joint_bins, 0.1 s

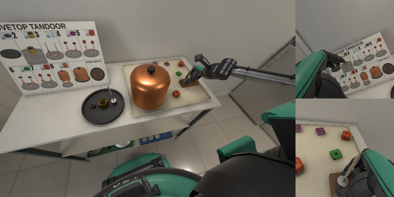R joints 88 101 -98 123 47 -41 87, 464 -415 44, 22 29 -93, 80 -60 0, 11, tips 15 26 125, 15 62 126, 6 44 72, -10 40 64, -21 39 58. L joints 105 104 -52 139 96 -65 45, 396 271 365, 34 -25 -91, -94 0 -35, 96, tips 15 12 123, 21 -106 124, 4 -106 125, -13 -107 122, -28 -104 102. Torso joints 206. Base. Camera 147 -28 443, 53 -24 -81, -34 -94 6

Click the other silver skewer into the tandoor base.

140 131 125 131 136 121 120 0 128 125 129 128 130 129 128 128 127 128 128 127 128 128 128 128 128 128 128 128 128 128 255 128 128 128 128 128 128 128 128 128 128 128 128 128 128 128 128 128 128 128
